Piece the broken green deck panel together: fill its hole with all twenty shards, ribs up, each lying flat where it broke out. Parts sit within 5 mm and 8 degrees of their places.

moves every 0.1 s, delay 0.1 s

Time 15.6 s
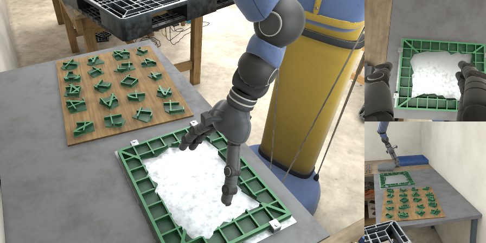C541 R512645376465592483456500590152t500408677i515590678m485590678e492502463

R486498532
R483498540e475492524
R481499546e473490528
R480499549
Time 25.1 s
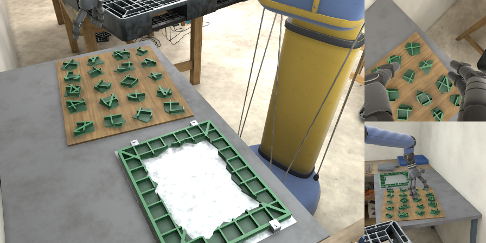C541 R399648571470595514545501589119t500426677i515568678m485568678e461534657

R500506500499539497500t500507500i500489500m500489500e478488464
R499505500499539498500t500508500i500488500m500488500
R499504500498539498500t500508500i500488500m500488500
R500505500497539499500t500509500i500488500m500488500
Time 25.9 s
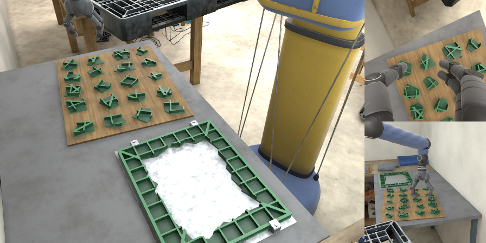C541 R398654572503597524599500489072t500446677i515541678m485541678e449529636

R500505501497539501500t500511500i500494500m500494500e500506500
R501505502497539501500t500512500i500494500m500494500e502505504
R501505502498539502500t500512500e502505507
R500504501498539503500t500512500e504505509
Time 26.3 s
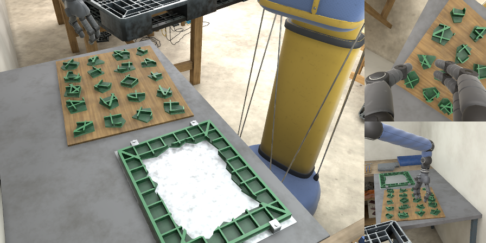C541 R398657572513598515575500434050t500459677i515531678m485531678e449531637

R501505501498540503500t500503499i500496499m500497499e506504510
R502505501498539503500t500502500i500499500m500499500
R502504501498539503500t500503500
R501505501499539503500i500501500m500501500
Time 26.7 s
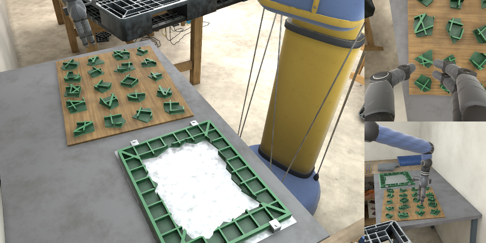C541 R398660572514599504524501403041t500465677i515528678m485529678e452533642

R501506501500540503500
R502505501500539503500
R503505501500540503500
R502505500500540503500
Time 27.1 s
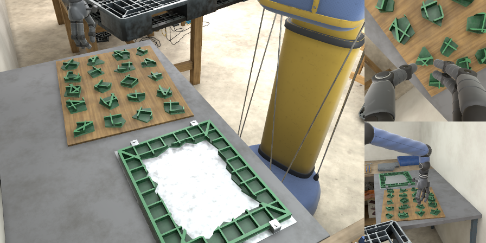C541 R398663572510599497464501407038t500469677i515529678m485530678e456535649

R502506501501539503500
R502507500502539503500
R502507499502539502500e498499499
R502507499502539501500
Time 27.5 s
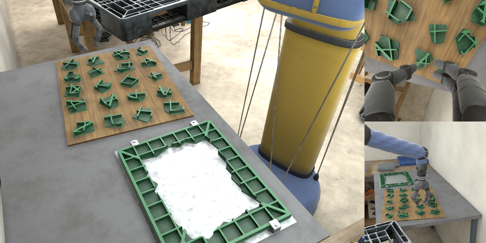C541 R398667572503600496417500444038t500469677i515529678m485530678e458536652

R502508499503539501500
R502509500503537501500
R502508500502530501500
R502508500501522500500
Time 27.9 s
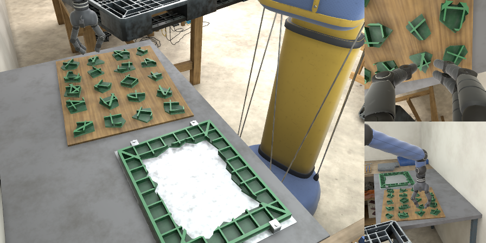C541 R398671572500600499400500498038t500469677i515529678m485530678e457537650

R502506501501512500500
R502504500
R502502500
R501500500
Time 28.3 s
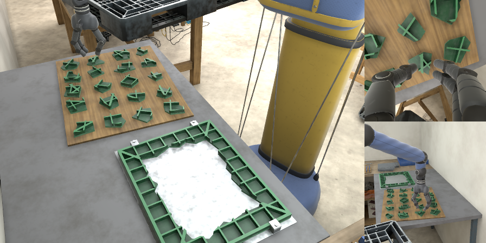C541 R398674572500600500401500513038t500469677i515529678m485530678e456537649

hold
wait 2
R501503501500501501500
R501507502
R501509502
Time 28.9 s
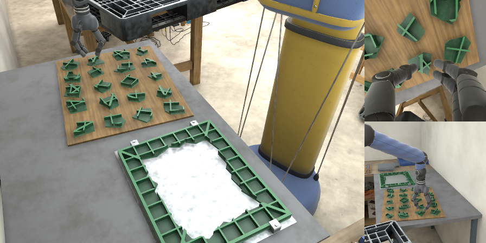C541 R398675573500600500401500513038t500469677i515529678m485530678e456538649

R500510500
R501508500
R502506500e496500494
R502503500e497498496
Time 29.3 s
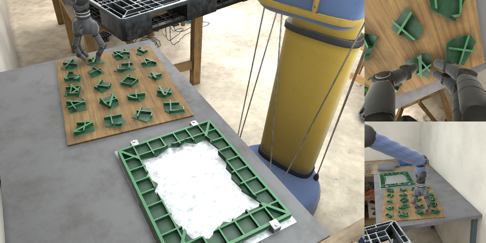C541 R398680573500600500401500514038t500469677i515529678m485530678e455539647

R501501500
hold
hold
R502500500
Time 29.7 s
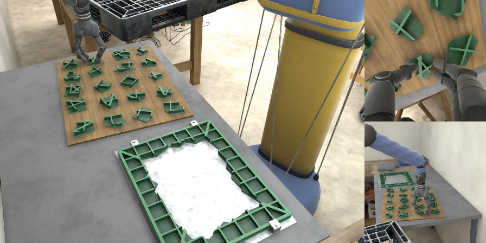C541 R398682573500600500401500514038t500469677i515529678m485530678e454538646

hold
Rt500499500
hold
Rt500504500i500496500m500496500
Ri500495500m500495500
Rt500505500
Rt500505500i500495500m500495500
Rt500505500i500501500m500495500
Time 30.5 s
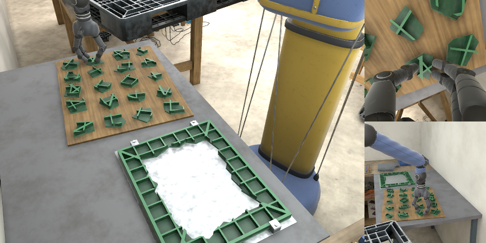C541 R398682573500600500401500514031t500472677i515526678m485526678e454538646

R502500501t500505500i500501500m500499500
R502500501t500501500i500499500m500499500
Rt500503499i500495499m500496499
Rt500506497i500492498m500492497
Rt500509497i500491498m500491497
hold
R502497500
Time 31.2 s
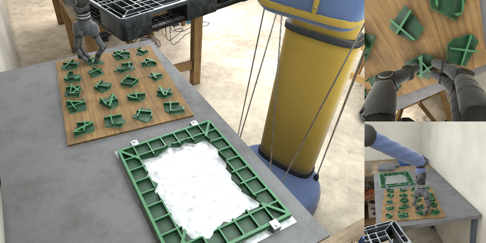C541 R398682573500600500401500514025t500476676i515524678m485523678e454538646

R502495500
R502492500t500509497
R502488500
R501486500
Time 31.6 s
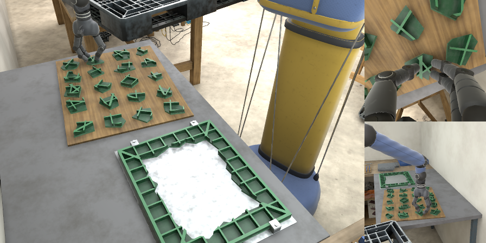C541 R398680573500600500401500514025t500476676i515523678m485523678e455538647

R501485500
R502487500
R501489500
R501492500
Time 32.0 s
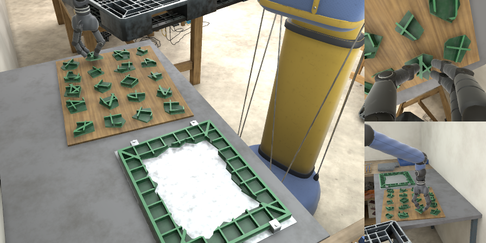C541 R398675573499600500401499514025t500476676i515523678m485523678e456537649

hold
hold
hold
R504492496500498500500
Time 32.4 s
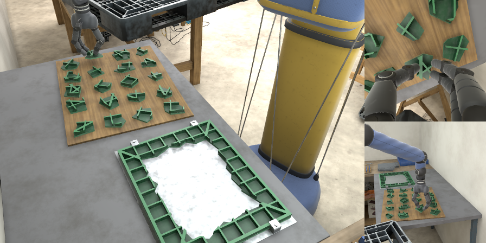C541 R398674573500600500401500514025t500476676i515524678m485523678e456537650

R507486490500497500500
R512486479500495500500
R518490469500492500500
R523494459500488500500
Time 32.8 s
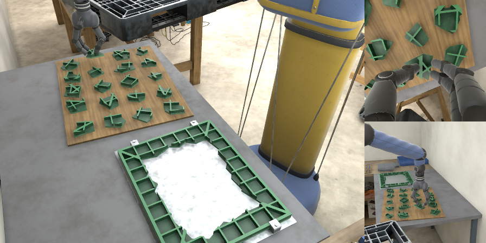C541 R401669566499600500400499507025t500476676i515524678m485523678e456537649

R527496452500485500500e484496473
R528498450500484500500
R528498449500483500500
R529499450500482499500
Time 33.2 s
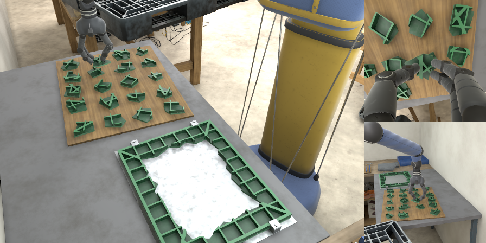C541 R412668545499600500401499484025t500476676i515523678m485523678e449535637

R528498450499480499500e483500461
R528498449499479499500e484498459
R528498449499478500500e485497458
R528498449500477500500
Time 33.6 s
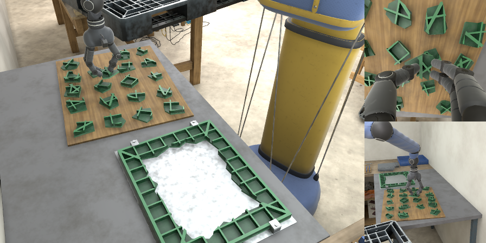C541 R424668522500600500411500454025t500476676i515523678m485523678e441535620

R528497450500477500500
R528498450500477499500
R528498449499476499500e490499449
R528498449499475500500e492497448
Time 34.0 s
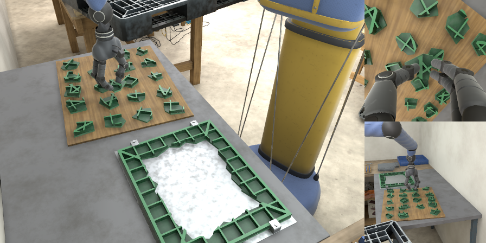C541 R436668499501600500433500425025t500476676i515523678m485523678e436535598

R529498449500474500500e494499446
R528498450500474500500e497501447
R528498449499474500500e500499447
R528498450499474500500
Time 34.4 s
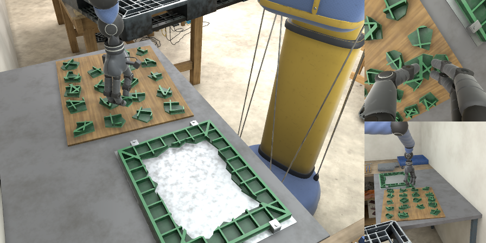C541 R448668476501600500468500405025t500476676i515523678m485523678e433533574

R528498451500474500500
R529498450500474500500e507499444
R529498448500474500500e509497443
R528498448499475500500
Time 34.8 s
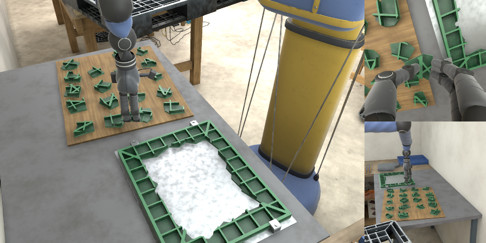C541 R460668453501600501509501400025t500476676i515523678m485523678e435532548

R528499450500475500500e515501446
R528498450500475500500e518497445
R528498450499476500500e521497446
R529498449499477500500
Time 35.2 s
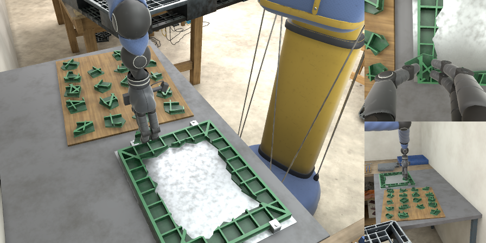C541 R471669430501600501546501411025t500476676i515523678m485523678e442531523

R528498449499478501500
R528500451500478501500e529500448
R528498449500479501500e532499448
R528498449499480500500e534501452
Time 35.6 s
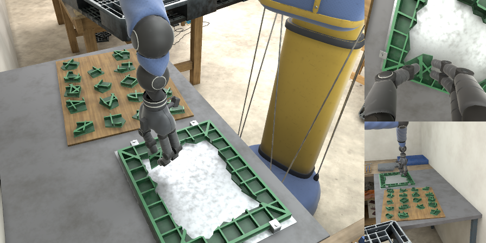C541 R483668407501600502574501432025t500476676i515523678m485523678e454530499

R529498449499481500500
R528498451500483501500
R527497451499484501500
R526501456499486500500e540506460
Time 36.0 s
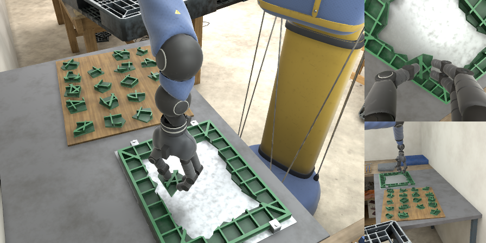C541 R495668384500600502590501456025t500476676i515523678m485523678e470530478

R521503463499489500500
R518507469499491501500
R514512477499494501500
R508511486499496500500
